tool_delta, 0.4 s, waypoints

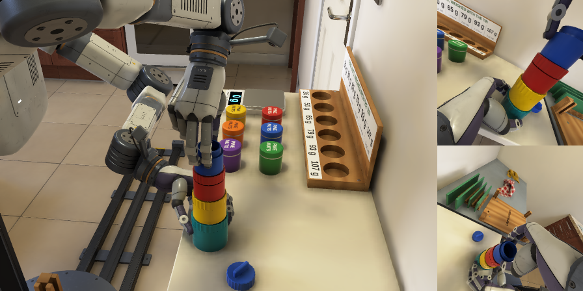R -19 379 576, 0 100 0, -29 0 -96, 40, tips 14 18 124, 24 74 125, 6 73 125, -10 41 57, -22 41 51. L -21 545 586, 35 46 -82, -92 0 -39, 58, tips 16 -10 124, 24 -84 125, 6 -84 125, -11 -43 56, -22 -42 51. Base. Camera 582, 0 54 84, 100 0 0

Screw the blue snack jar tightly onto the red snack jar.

R501500501499500605486t504524495i499487497m500489496r500502499l500501499 L499500500500500500486t501467493i498517497m499516497r500501500l500500500 B500501500
